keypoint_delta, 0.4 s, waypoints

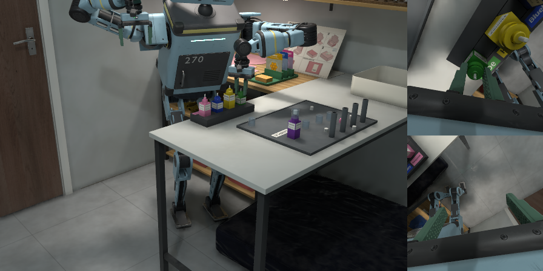R -287 398 1931, 0 100 0, -95 0 -32, 110. L 173 644 2006, 0 100 0, -90 0 43, 29. Base. Camera 736, 0 40 92, 100 0 0

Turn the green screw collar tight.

R500500500 L500501500537499523463499478 B500500500
